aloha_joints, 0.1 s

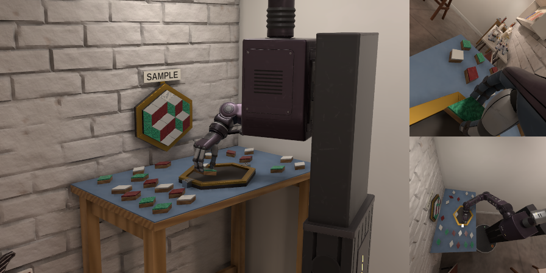R joints -4 59 -6 107 96 -65 -63, 371 -252 59, 5 14 -99, 33 93 15, 32, tips 13 15 105, 20 60 106, 6 59 106, -8 35 50, -18 34 45. Torso joints 731. Base. Camera -329 1111 494, 45 -87 -21, -89 -46 0
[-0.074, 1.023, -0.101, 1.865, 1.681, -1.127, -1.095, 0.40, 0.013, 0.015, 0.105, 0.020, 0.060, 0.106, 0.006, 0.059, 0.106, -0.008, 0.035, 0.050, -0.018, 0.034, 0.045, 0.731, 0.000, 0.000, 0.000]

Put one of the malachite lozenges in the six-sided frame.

[-0.073, 0.997, -0.123, 1.836, 1.660, -1.117, -1.135, 0.21, 0.013, 0.022, 0.104, 0.020, 0.057, 0.105, 0.005, 0.054, 0.104, -0.008, 0.035, 0.050, -0.018, 0.034, 0.045, 0.731, 0.000, 0.000, 0.000]
